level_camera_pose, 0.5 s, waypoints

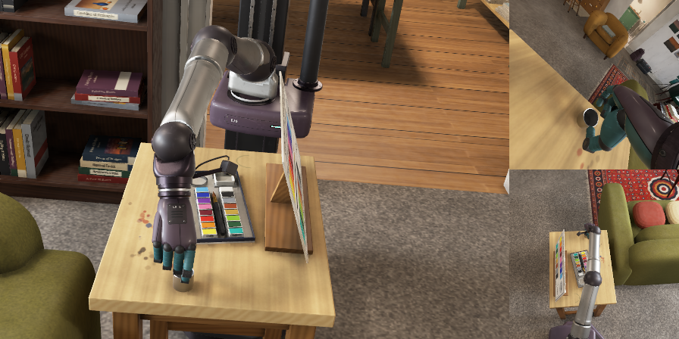R -65 780 905, 0 100 0, 16 0 -99, 28, tips 16 17 107, 16 77 108, 6 43 74, -10 40 66, -22 39 59. Base. Camera 818, 4 52 85, 100 -9 0
R484695476500600500516500401028t500500500i500500500m500500500r500500500l500500500 B500500500

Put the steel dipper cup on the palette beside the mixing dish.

R484700476500600500516500401020t501506500i500494500
